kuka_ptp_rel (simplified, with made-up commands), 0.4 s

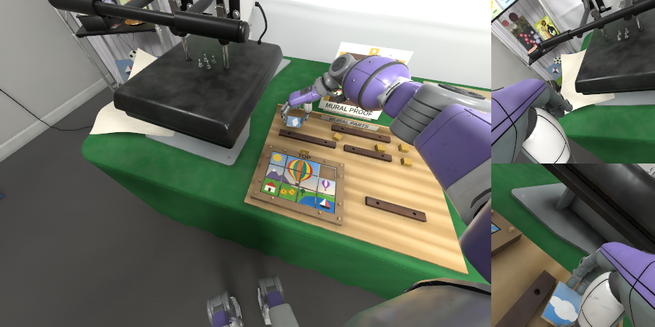R joints 90 45 -70 43 114 -65 -79, 599 -342 47, 0 -1 -100, 47 88 -1, 47, tips 15 14 124, 24 77 126, 6 76 125, -10 40 59. L joints 108 66 -28 138 92 -115 62, 357 239 408, 0 0 -100, -100 0 0, 96, tips 15 12 123, 21 -106 124, 4 -106 125, -13 -107 122. Torso joints 420. Base. Head -16 57. Camera 158 -19 520, 52 -15 -84, -28 -96 0

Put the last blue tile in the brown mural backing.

R: PTP_REL {A1 -4.19, A2 10.14, A3 0.89, A4 16.63, A5 -0.17, A6 -17.30, A7 -22.85}
R: GRIP(32.5)
R: SET_ring({ring_x 0.0, ring_y 0.9, ring_z -1.5})
L: PTP_REL {A1 0.13, A2 -0.03, A3 0.05, A4 -0.16, A5 0.03, A6 -0.08, A7 -0.11}
SET_torso({t1 -0.8})
